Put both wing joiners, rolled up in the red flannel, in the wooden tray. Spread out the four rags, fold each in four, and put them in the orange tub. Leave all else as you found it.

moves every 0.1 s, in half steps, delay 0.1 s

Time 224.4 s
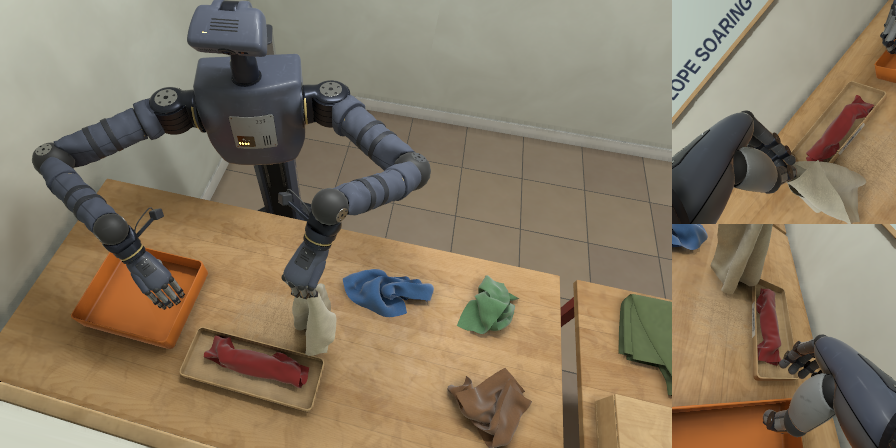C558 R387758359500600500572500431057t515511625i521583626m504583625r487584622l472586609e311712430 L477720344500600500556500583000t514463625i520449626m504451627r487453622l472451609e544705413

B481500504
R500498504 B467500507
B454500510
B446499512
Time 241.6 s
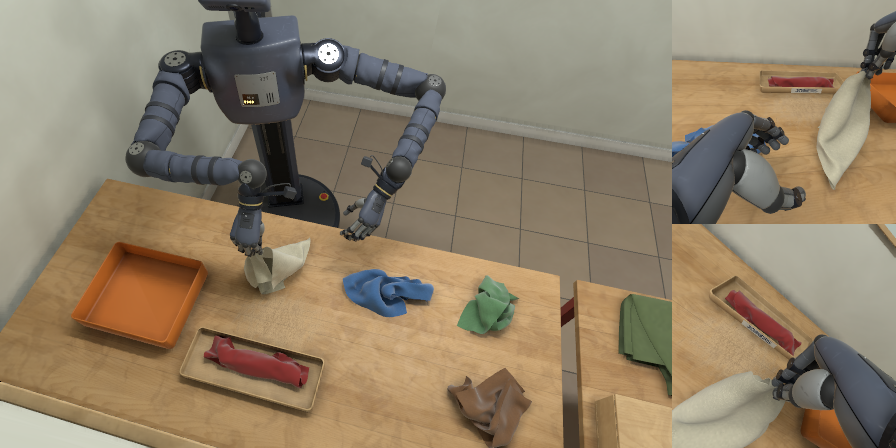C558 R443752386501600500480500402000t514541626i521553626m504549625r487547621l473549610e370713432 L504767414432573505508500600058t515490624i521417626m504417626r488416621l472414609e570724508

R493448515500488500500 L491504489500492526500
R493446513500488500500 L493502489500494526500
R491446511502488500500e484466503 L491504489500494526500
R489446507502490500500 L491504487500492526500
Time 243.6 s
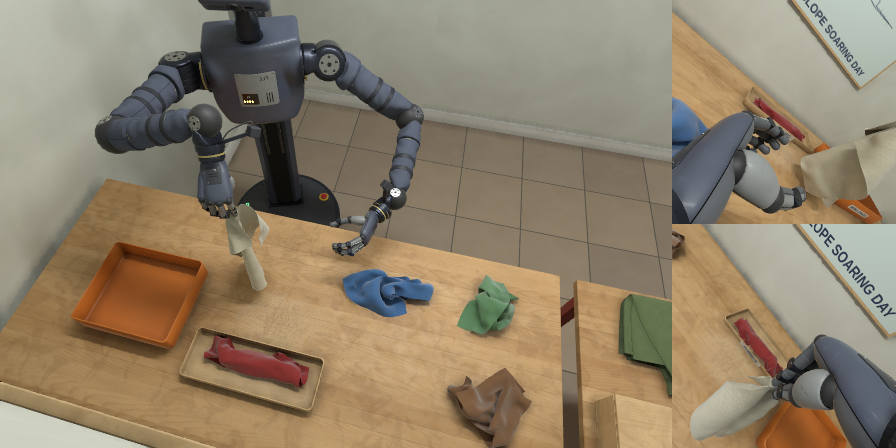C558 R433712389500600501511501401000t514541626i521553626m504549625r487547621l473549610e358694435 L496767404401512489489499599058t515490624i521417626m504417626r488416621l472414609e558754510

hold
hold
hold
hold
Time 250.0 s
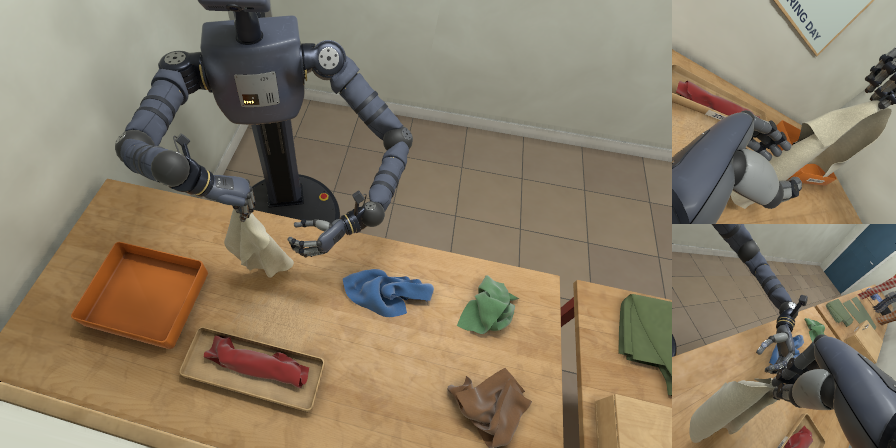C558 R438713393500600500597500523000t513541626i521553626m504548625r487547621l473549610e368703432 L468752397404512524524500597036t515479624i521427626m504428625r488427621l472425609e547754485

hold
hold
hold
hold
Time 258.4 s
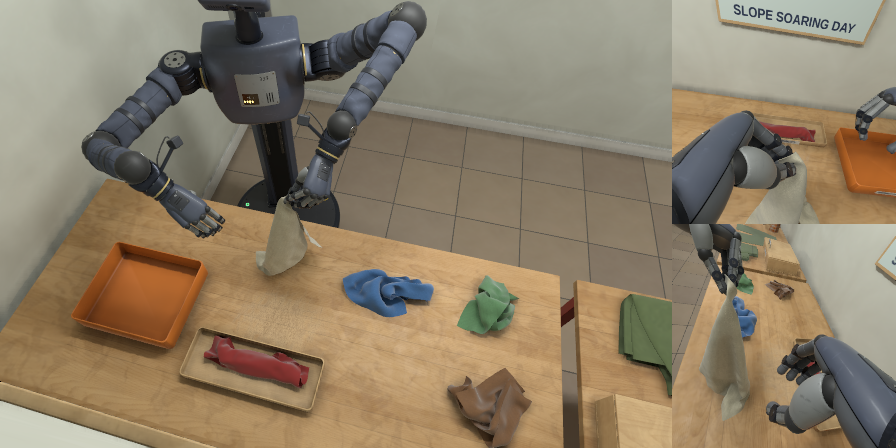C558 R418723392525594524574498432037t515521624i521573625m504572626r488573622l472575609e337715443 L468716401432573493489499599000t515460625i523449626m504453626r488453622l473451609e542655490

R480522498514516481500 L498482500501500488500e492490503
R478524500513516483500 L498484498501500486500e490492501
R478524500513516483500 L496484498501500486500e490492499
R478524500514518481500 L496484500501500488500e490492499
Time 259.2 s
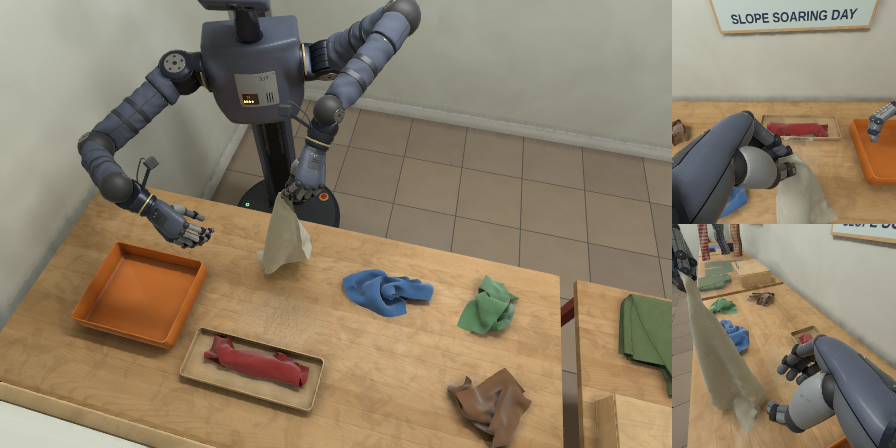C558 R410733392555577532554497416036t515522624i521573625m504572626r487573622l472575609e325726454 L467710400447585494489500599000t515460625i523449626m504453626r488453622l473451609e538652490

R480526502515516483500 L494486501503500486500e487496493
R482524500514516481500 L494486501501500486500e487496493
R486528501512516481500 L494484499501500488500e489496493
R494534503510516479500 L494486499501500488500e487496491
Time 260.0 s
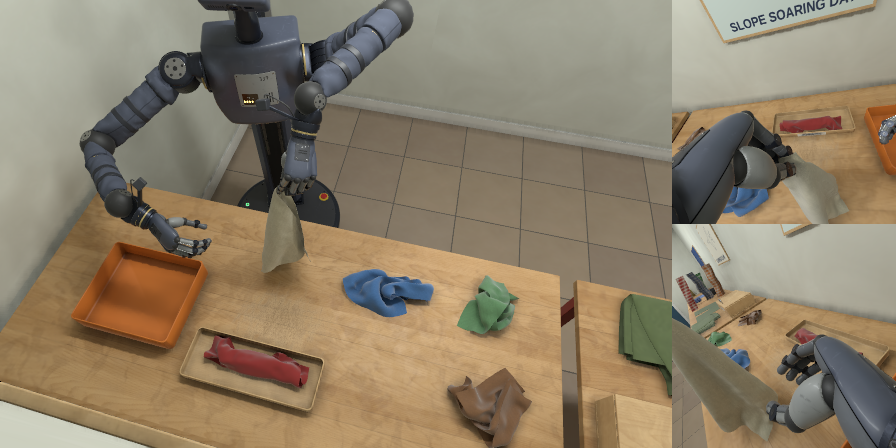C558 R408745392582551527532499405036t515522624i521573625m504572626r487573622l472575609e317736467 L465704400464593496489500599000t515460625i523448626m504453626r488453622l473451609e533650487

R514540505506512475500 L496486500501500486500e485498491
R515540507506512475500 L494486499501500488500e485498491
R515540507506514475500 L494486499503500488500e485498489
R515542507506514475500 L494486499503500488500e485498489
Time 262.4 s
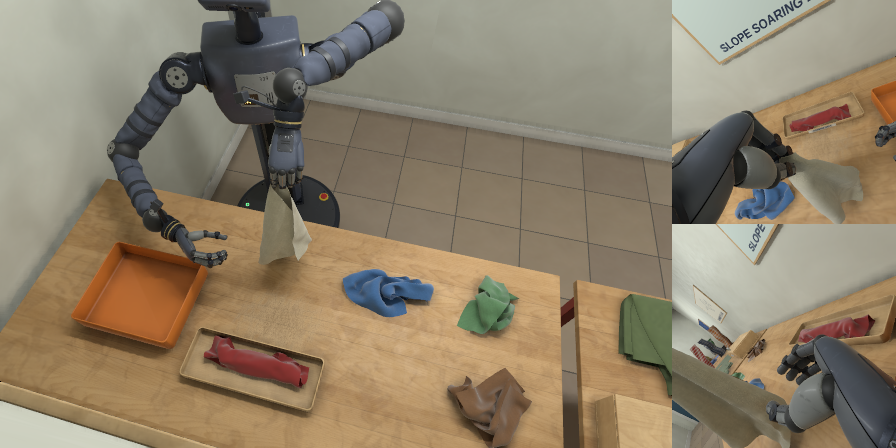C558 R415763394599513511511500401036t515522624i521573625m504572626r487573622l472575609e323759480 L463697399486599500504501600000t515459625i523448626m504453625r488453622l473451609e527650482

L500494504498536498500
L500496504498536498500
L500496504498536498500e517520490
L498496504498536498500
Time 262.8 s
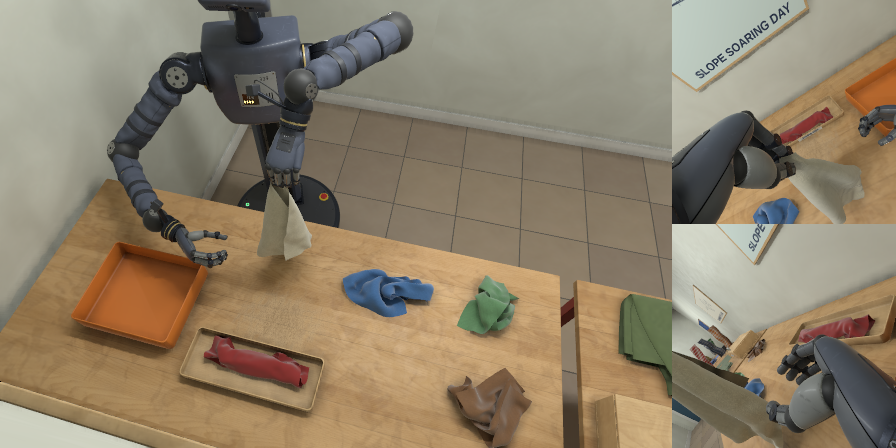C558 R415763394599513511511500401036t515522624i521573625m504572626r487573622l472575609e323759480 L463696400488599502530502595000t515459625i523448626m504453626r488453622l473451609e533656480

L498494504496534498500
L500496504498534498500
L500494504498536498500
L500494502498536498500
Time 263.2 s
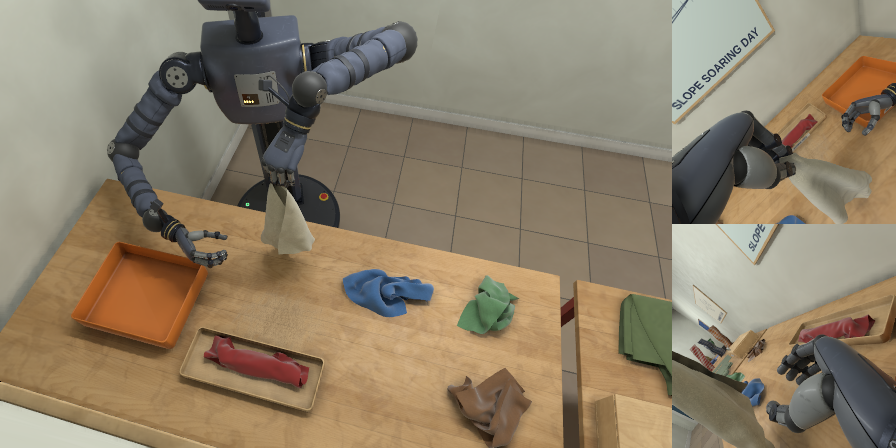C558 R415763394599513511511500401036t515522624i521573625m504572626r487573622l472575609e323759480 L463695401490599503554503584000t515459625i523448626m504453626r488453622l473451609e536660477

L498496504498536498500
L498496504498536496500
L498494504498536496500e495514484
L498494504498536498500
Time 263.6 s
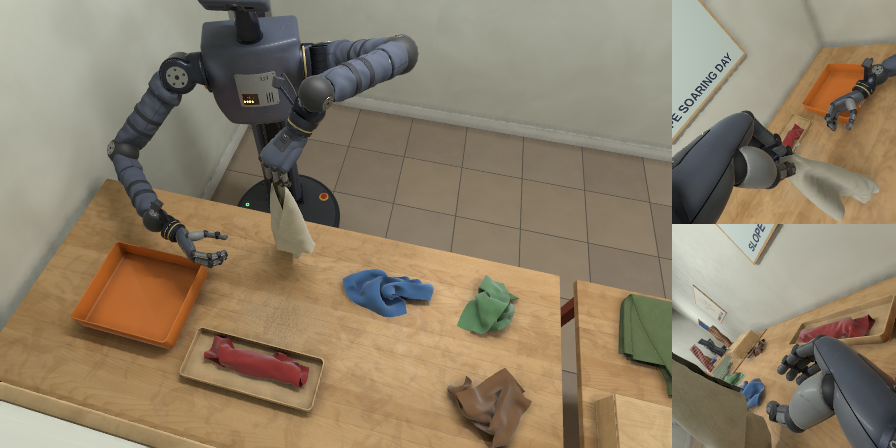C558 R415763394599513511511500401036t515522624i521573625m504572626r487573622l472575609e323759480 L463694402493600503574503567000t515459625i523448626m504453626r488453622l473451609e537666473

L498496504498536498500
L500496504498536498500
L498496504498536498500
L498496504498536496500
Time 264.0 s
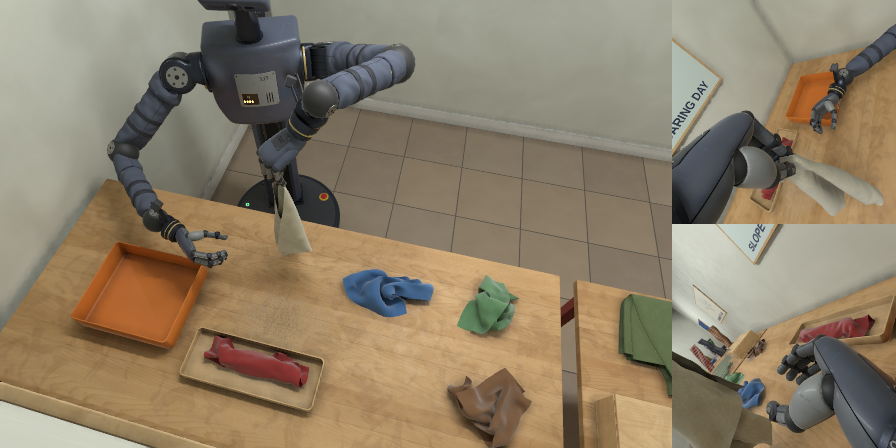C558 R415763394599513511511500401036t515522624i521573625m504572626r487573622l472575609e323759480 L463693403495600502590503544000t514459625i523449626m504453626r488453622l473451609e535669469

L498496504498536496500e478506482
L498494504498536498500
L500494504498534498500
L500496504498532496500
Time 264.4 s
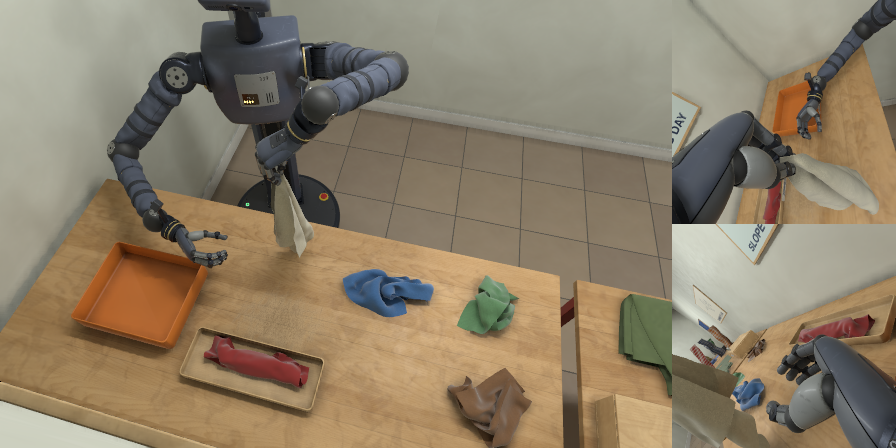C558 R415763394599513511511500401036t515522624i521573625m504572626r487573622l472575609e323759480 L462692403498600501598502519000t514459625i523449626m504453626r488453622l473451609e531672465

L500498504498528496500
L498496504500522498500
L498496504500516500500
hold
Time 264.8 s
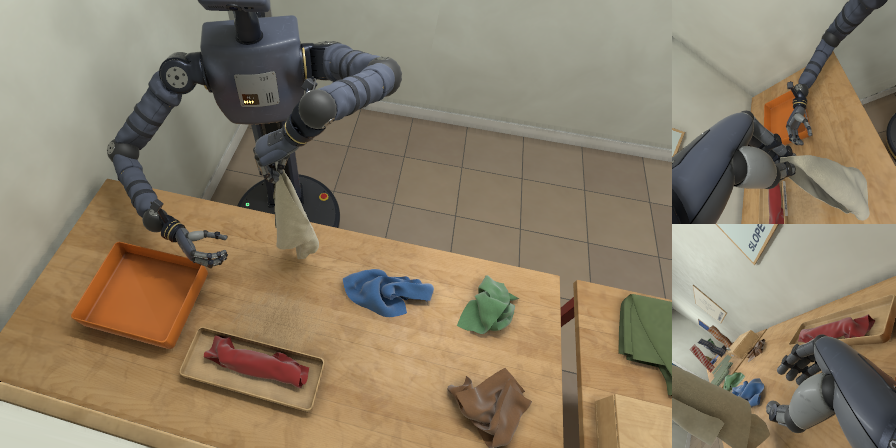C558 R415763394599513511511500401036t515522624i521573625m504572626r487573622l472575609e323759480 L462691404500600500600500500000t514459625i523449626m504452626r488453622l473451609e526673461

L502500500
hold
hold
hold
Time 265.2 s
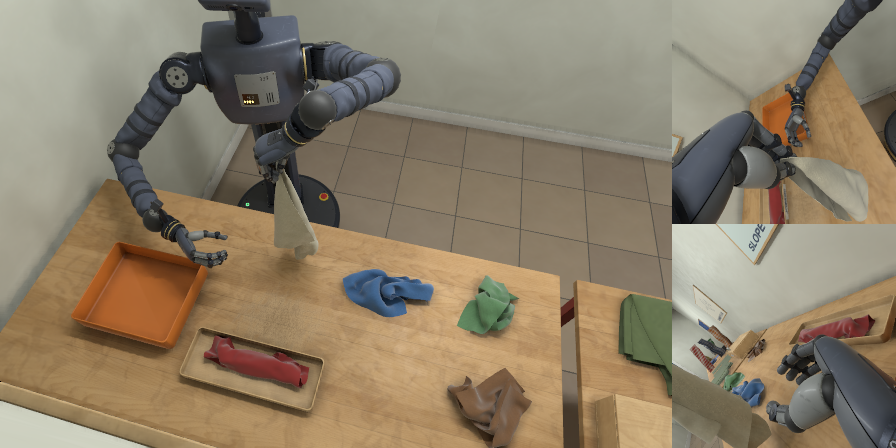C558 R415763394599513511511500401036t515522624i521573625m504572626r487573622l472575609e323759480 L462691404499600500600501498000t514459625i523449626m504452626r488453622l473451609e526673461

hold
hold
hold
hold
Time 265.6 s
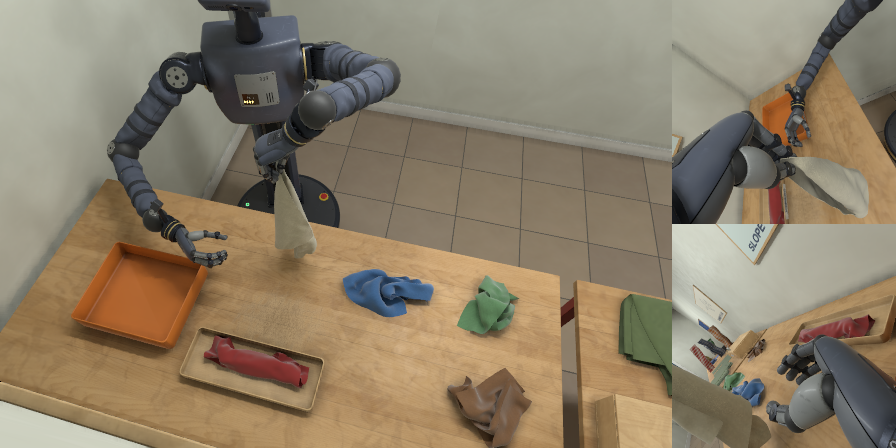C558 R415763394599513511511500401036t515522624i521573625m504572626r487573622l472575609e323759480 L462691404500600500600500498000t514459625i523449626m504452626r488453622l473451609e526673461

hold
hold
hold
R506500501500494498500t500502500i500498500m500497500r500497500l500497500 L498500502500504498500
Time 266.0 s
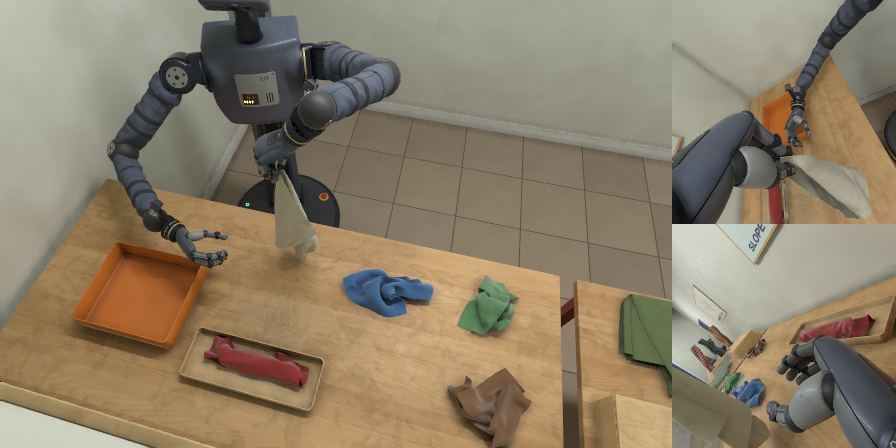C558 R415763394599513511511500401036t515522624i521573625m504572626r487573622l472575609e323759480 L462691404500600500600500498000t514459625i523449626m504452626r488453622l473451609e526673461

R512500503500488498500t500504500i500495500m500495500r500495500l500495500 L496500504500506498500
R516500503500480500500 L495500507500508500500
R518502504500476500500i500499500m500499500 L495500508500510500500
R522502504500474500500t500507499i500497499m500498499 L495500508500510500500e496496500
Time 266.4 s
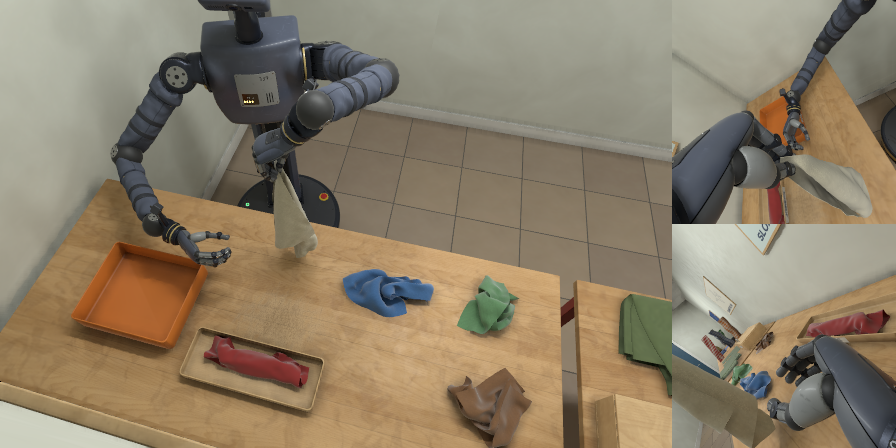C558 R418763395597512522522499402028t515525624i521568625m504568626r488568622l472570609e325761478 L462691405500600500600500493000t514459625i523449626m504452626r488453622l473451609e525673460

R522500504500474500500t500501500i500499500m500499500 L495500510500510500500e496494500
R522500504500472500500t500504499i500496499m500498499 L495500510500512500500
R525502506500472500500t500499500i500501500m501500500 L495500510500512500500
R524500504500472500500t500498501i500501501m500501501 L495500508500510500500
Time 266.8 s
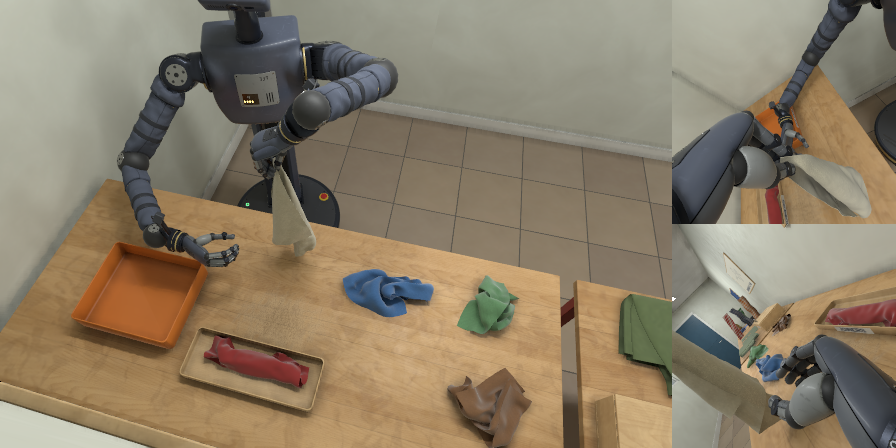C558 R422763397591512541541499409022t515529623i521566625m504566625r488568622l472570609e332762471 L460691407500600500599500485000t514459625i523449626m504452626r488453622l473451609e524673460

R524500504500472502500m500501501 L495500508500510500500
R525500506500472502500 L495500508500512500500
R525502506500472500500 L495500510500512500500
R525502506500474500500e539486458 L493500511500510500500
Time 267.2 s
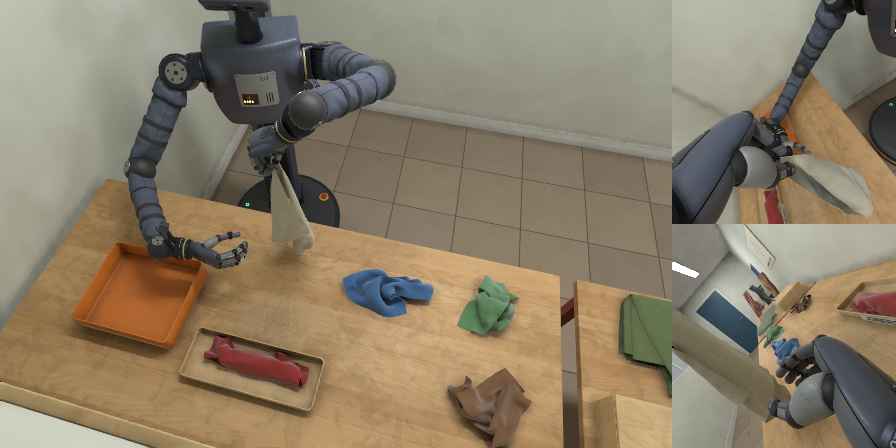C558 R427764398580512559559500419026t515526625i521567626m504567626r488568622l472570609e340761463 L459691409500600500597500477000t514459625i523449626m504452626r488453622l473451609e523673459

R525500506500474500500 L493498511500510500500
R525500506500472500500 L495498510500512500500
R527502506500472500500 L495500508500512500500
R526502504500472500500 L495500508500512500500
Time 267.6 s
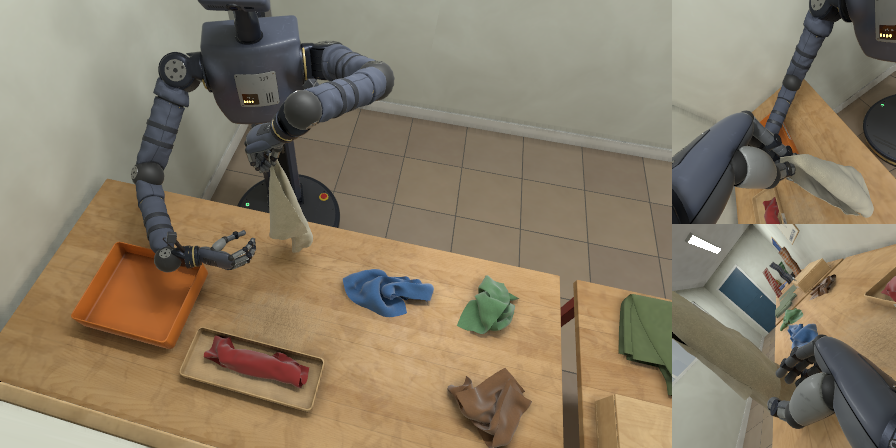C558 R432764400566511574574500433026t515526625i521567626m504567626r488568622l472570609e349758454 L458691411500600500595500469000t514459625i523449626m504452626r488453622l473451609e522674459

R526502504500472500500 L495500508502510500500
R523498506498476500500 L495500508502510500500
R521498506498480500500 L495500508500508500500
R514500505500484500500 L495500507500506500500
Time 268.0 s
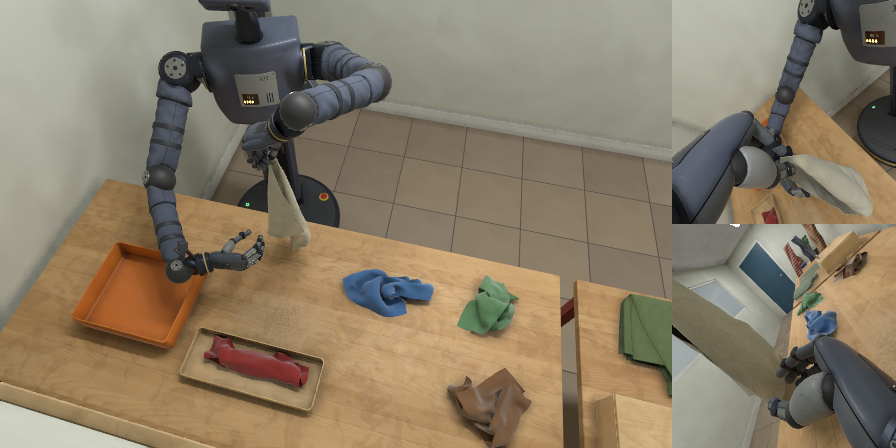C558 R437764402551512585586499448026t515526625i521567626m504567626r488568622l472570609e362754447 L457691413500600500592500461000t514459625i523449626m504452626r488453622l473451609e520674458

R512500503500486500500 L496500504500506500500
hold
hold
hold
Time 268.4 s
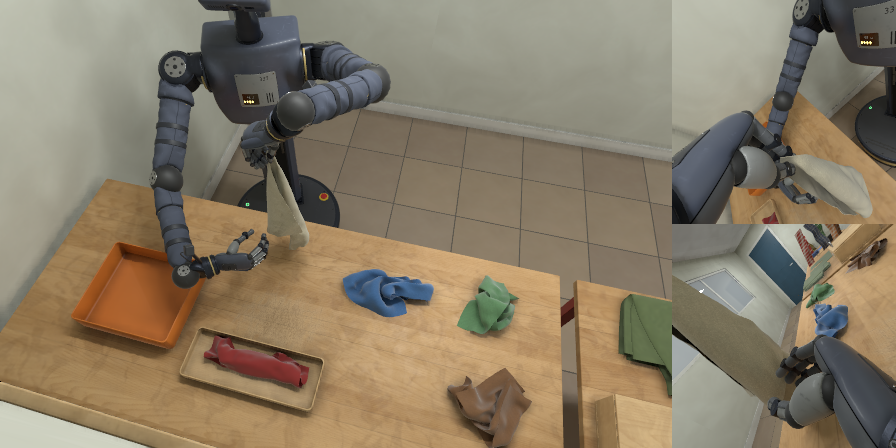C558 R439764402545511589589499455026t515526625i521567626m504567626r488568622l472570609e369750443 L456691413500600500591500459000t514459625i523449626m504452626r488453622l473451609e519674457

L500498502
R500500502
hold
R500500500
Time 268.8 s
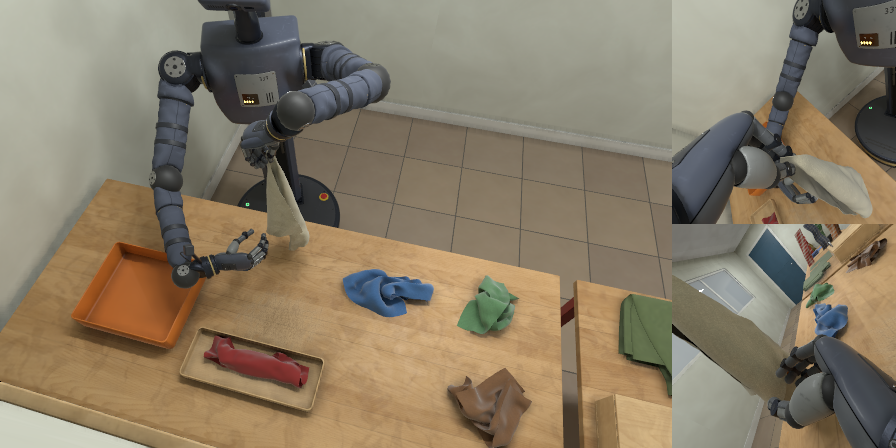C558 R438764402545512589589499455026t515526625i521567626m504567626r488568622l472570609e369750443 L456691414500600500591500459000t514459625i523449626m504452626r488453622l473451609e519674457

hold
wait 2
R500500504500504500500t500499500m500501500r500501500
R499498508500506500500i500501500l500501500
R495500512500510502500
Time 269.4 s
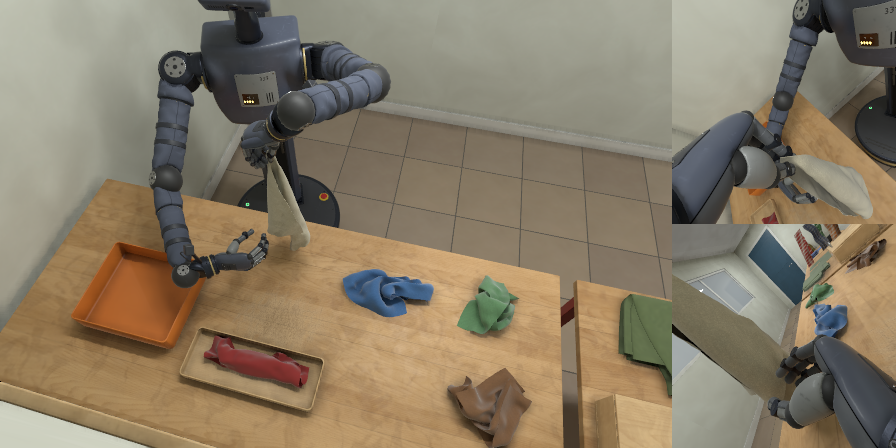C558 R439764402546512588589499454026t515526625i521567626m504567626r488568622l472570609e368751444 L456691414500600500591500459000t514459625i523449626m504452626r488453622l473451609e519674457

R493498515500512502500t500499500r500501500
R493498517500514500500
R493496517500514500500
R495498516500514500500e454516528
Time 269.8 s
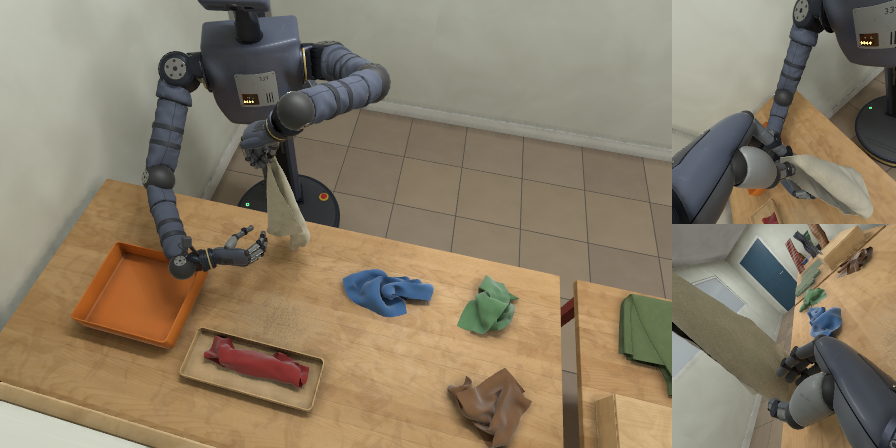C558 R438764405553512584585500447028t515525625i521568626m504568626r487569622l472571609e359756449 L456691414500600500591500459000t514459625i523449626m504452626r488453622l473451609e519674457

R496498518500514500500e456514528
R498498522500516500500e459516532
R502496524500516500500
R511498531500512500500
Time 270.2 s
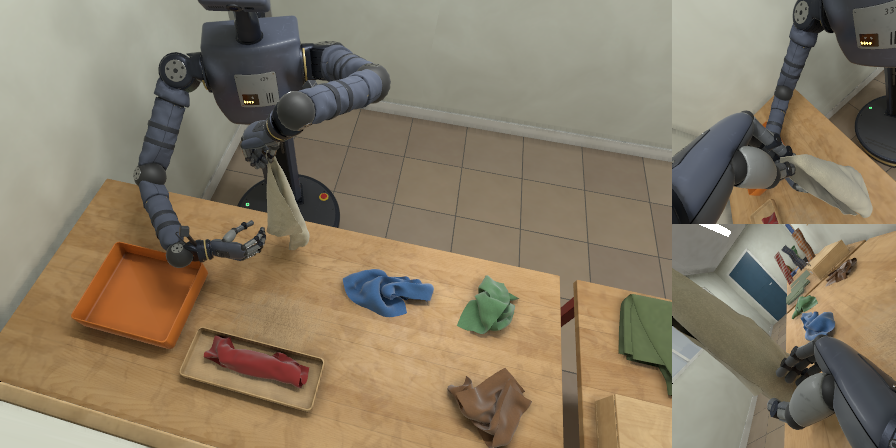C558 R437763409562513578578500438028t515525625i521568626m504568626r487569622l472571609e350759455 L456691414500600500591500459000t514459625i523449626m504452626r488453622l473451609e519674457

R519498534500510500500
R523498532
R525498530500504500500
R529500532
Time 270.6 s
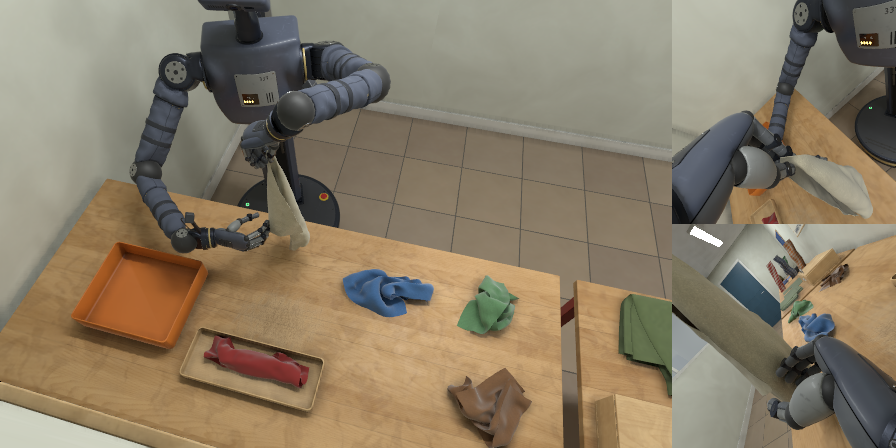C558 R441763416567513573574500432028t515525625i521568626m504568626r487569622l472571609e344762461 L456691414500600500591500459000t514459625i523449626m504452626r488453622l473451609e519674457

R529500532
R527500528
R522500522500502500500
R518500517
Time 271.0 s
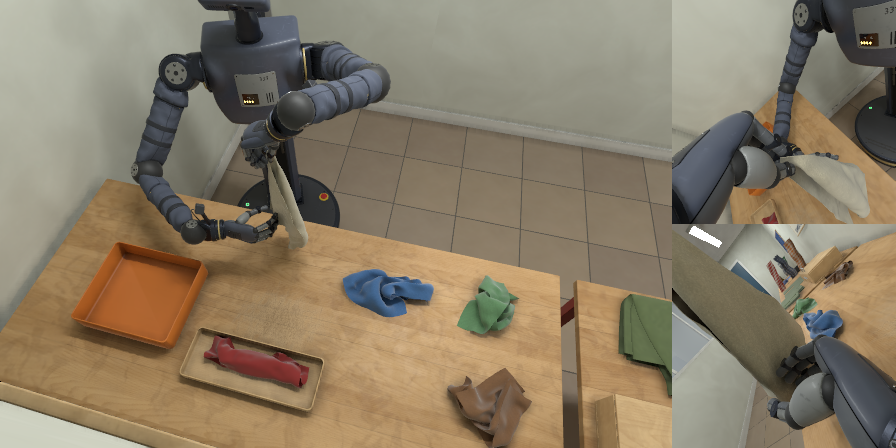C558 R447763422568513572573500432028t515525625i521568626m504568626r487569622l472571609e344764463 L456691414500600500591500459000t514459625i523449626m504452626r488453622l473451609e519674457

R511500513
R507500507
hold
hold
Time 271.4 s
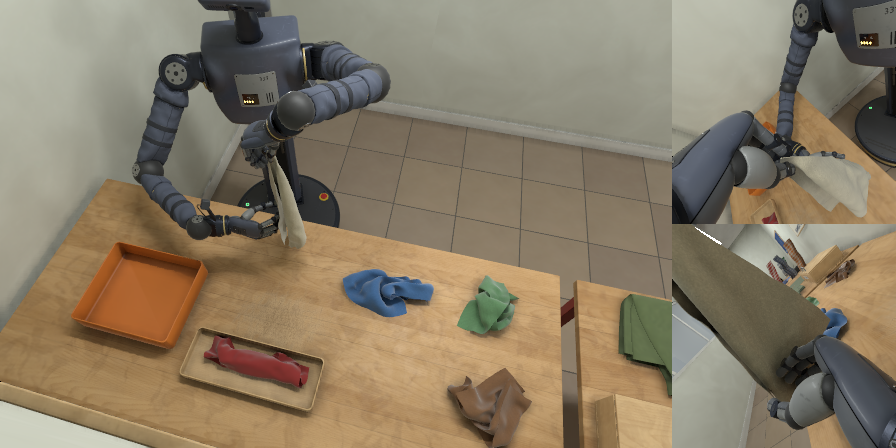C558 R450763425569513572572500431028t515525625i521568626m504568626r487569622l472571609e344765464 L456691414500600500591500459000t514459625i523449626m504452626r488453622l473451609e519674457

hold
hold
hold
hold
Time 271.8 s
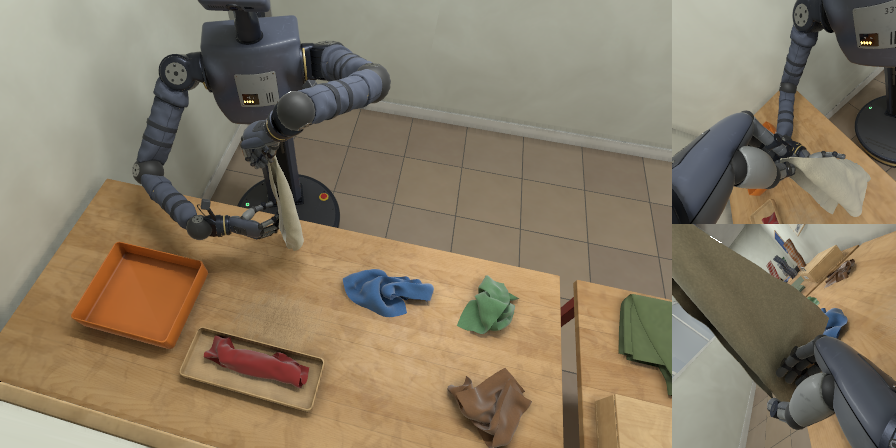C558 R450763425569513572572500431028t515525625i521568626m504568626r487569622l472571609e344765464 L456691414500600500591500459000t514459625i523449626m504452626r488453622l473451609e519674457

hold
hold
hold
hold
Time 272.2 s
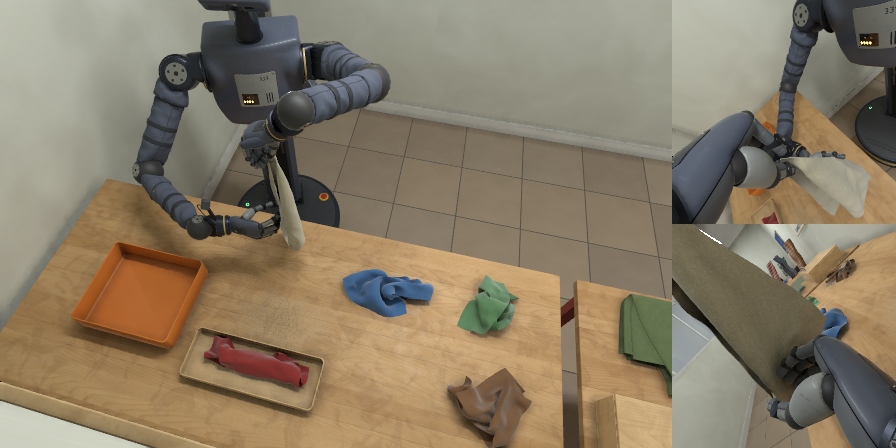C558 R450763425569513572572500431028t515525625i521568626m504568626r487569622l472571609e344765464 L456691414500600500591500459000t514459625i523449626m504452626r488453622l473451609e519674457

hold
hold
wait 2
R489498493
R479494486500502498500
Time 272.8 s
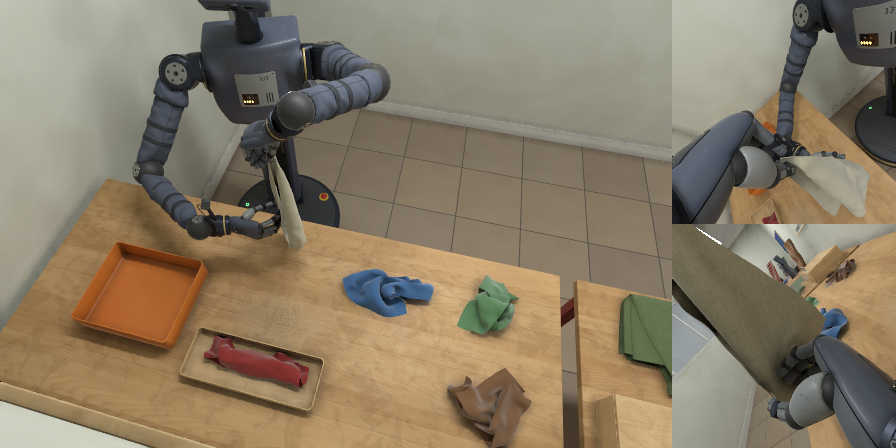C558 R450763425569513572572500431028t515525625i521568626m504568626r487569622l472571609e344765464 L456691414500600500591500459000t514459625i523449626m504452626r488453622l473451609e519674457

R468492479500506498500e480488502
R462488475502506500500
R460476475502508500500
R464466479500512500500
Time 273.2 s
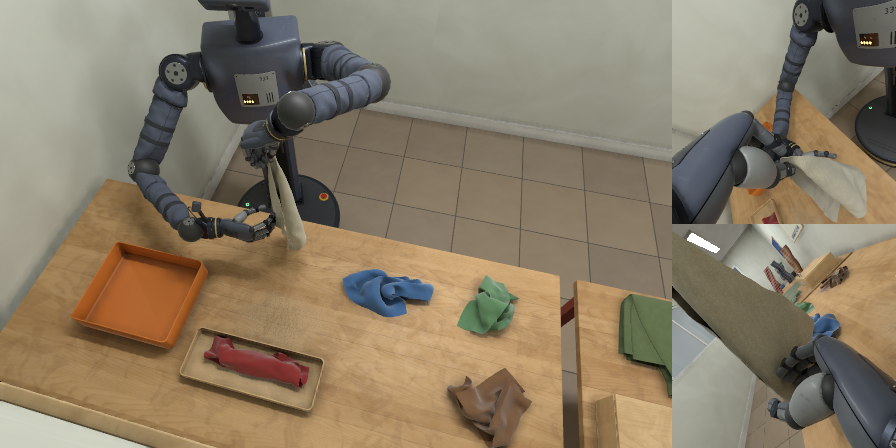C558 R443761420571512570570500429028t515525625i521568626m504568626r487569622l472571609e341763465 L456691414500600500591500459000t514459625i523449626m504452626r488453622l473451609e519674457

R475456488500514500500
R486448497500516498500
R492442503500516498500
R494442503500516500500
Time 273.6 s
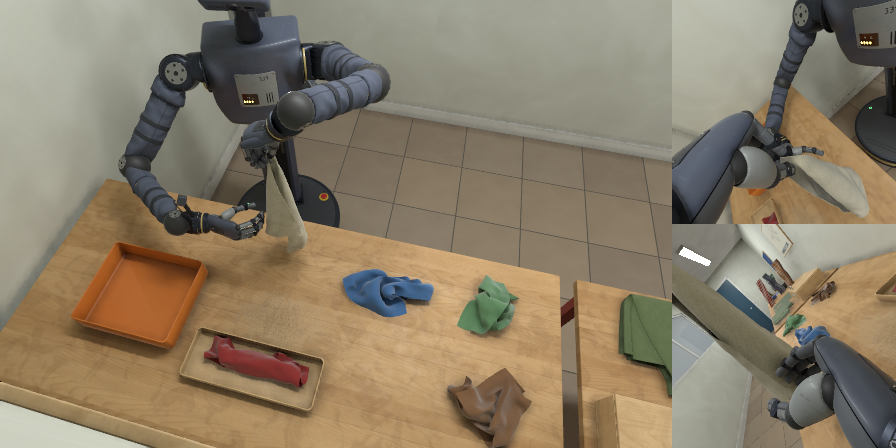C558 R438752417578512562562500422028t515525625i521568626m504568626r487569622l472571609e334760466 L456691414500600500591500459000t514459625i523449626m504452626r488453622l473451609e519674457

R494444505500516500500
R494444505500516500500
R496444504500516500500
R496444504500516500500e468456497
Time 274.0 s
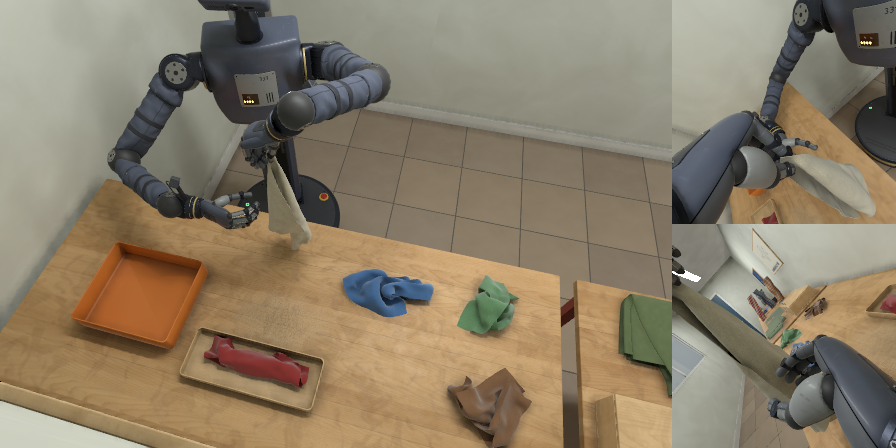C558 R437740417584512552553500415028t515525625i521568626m504568626r487569622l472571609e328754467 L456691414500600500591500459000t514459625i523449626m504452626r488453622l473451609e519674457

R496448504500514500500
R496456504500512500500
R498466504500510498500 L500500500
R498474502500508498500
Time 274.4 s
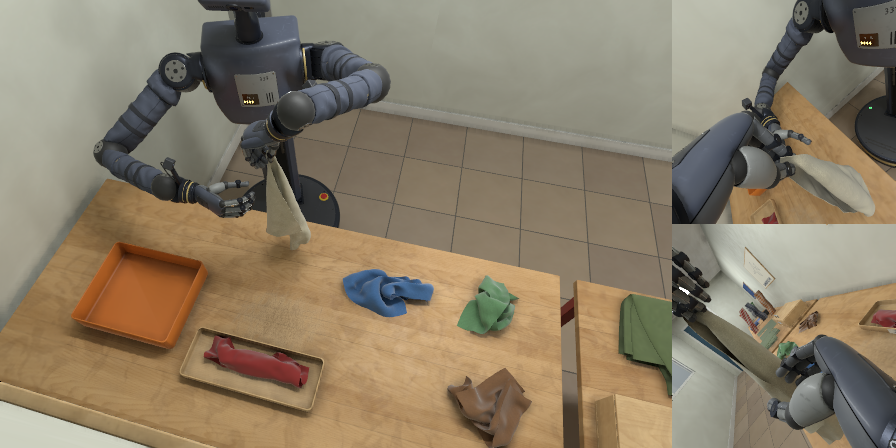C558 R436729418590512543543500410028t515525625i521568626m504568626r487569622l472571609e322745467 L456691414500600500591500459000t514459625i523449626m504452626r488453622l473451609e519674457

R498486502
hold
hold
hold
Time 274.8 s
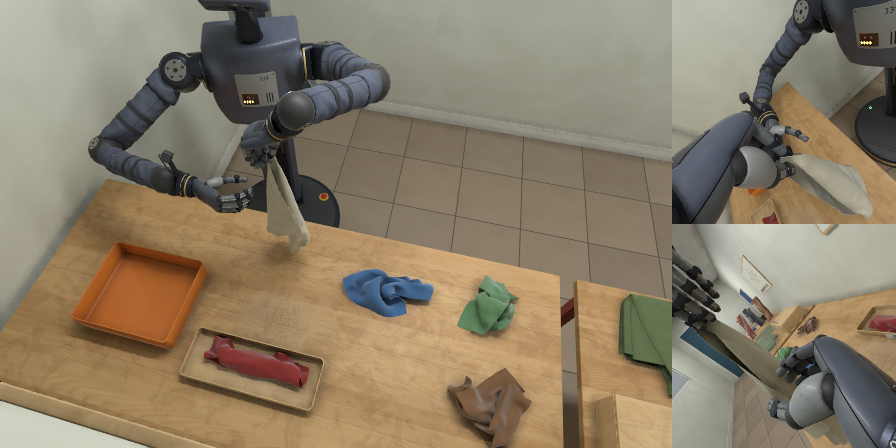C558 R436726418591511540540500408028t515525625i521568626m504568626r487569622l472571609e320743467 L456691414500600500591500459000t514459625i523449626m504452626r488453622l473451609e519674457

hold
hold
hold
hold
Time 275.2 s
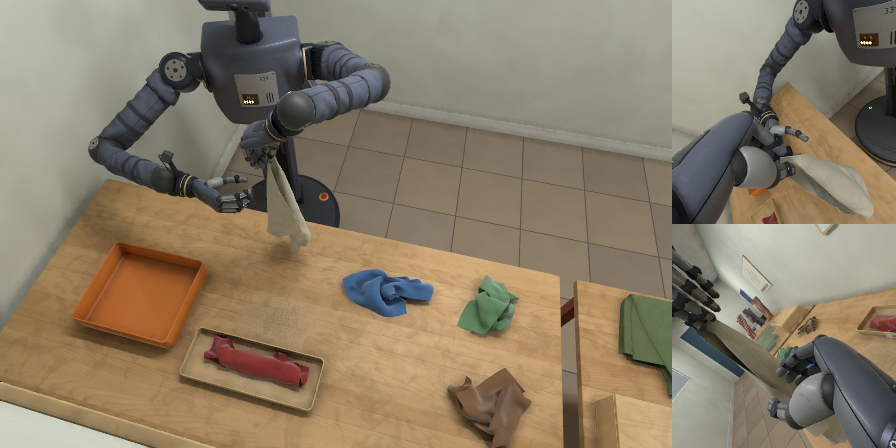C558 R436726418591511540540500408028t515525625i521568626m504568626r487569622l472571609e320743467 L456691414500600500591500459000t514459625i523449626m504452626r488453622l473451609e519674457

hold
hold
hold
hold
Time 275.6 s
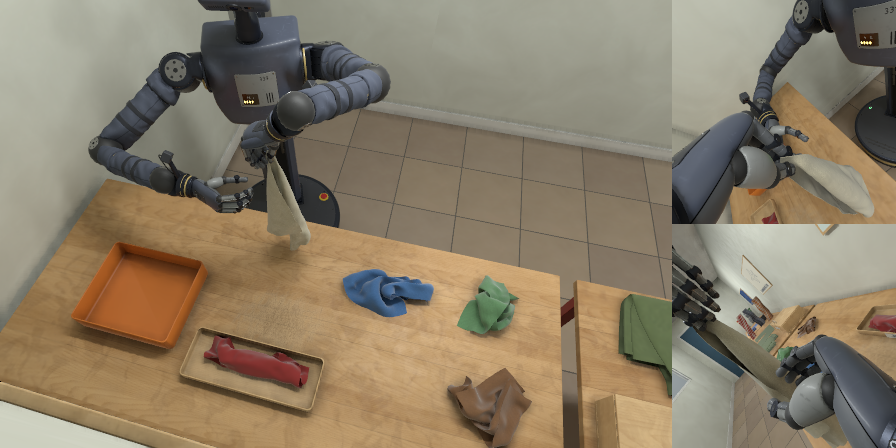C558 R436726418591511540540500408028t515525625i521568626m504568626r487569622l472571609e320743467 L456691414500600500591500459000t514459625i523449626m504452626r488453622l473451609e519674457

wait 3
Rt500497501i500505501m500498498r500499500
Rt500486502i498517502m500485487r500490495l501496499
Rt500474501i496528500m501478471r501477479l505479490
Rt500469498i495530497m502482460r502472459l507468471
Rt500476496i496520496m502491469r503484455l505475456
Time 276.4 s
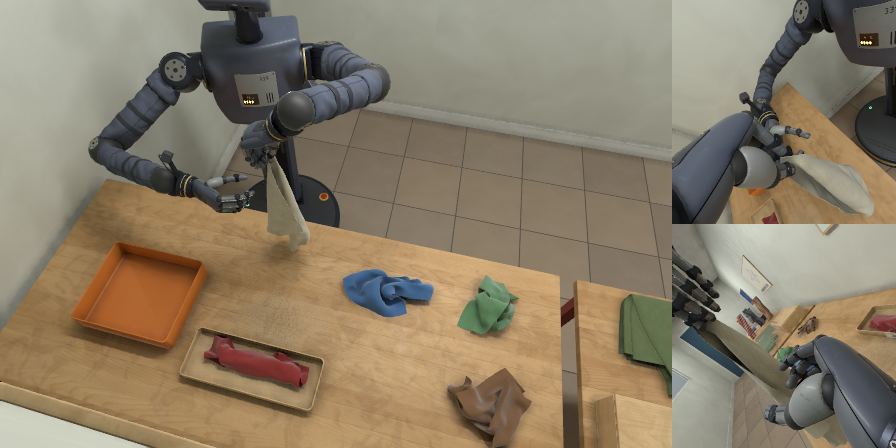C558 R436726418591511540540500408043t515511627i519586628m504553611r487557614l474563607e320743467 L456691414500600500591500459000t514459625i523449626m504452626r488453622l473451609e519674457

Rm501498480r501495472l501491464
Rm500499491r500500489l500500484
Rm500499495l500502495
Rt500502501i500499500r500500496l500500497
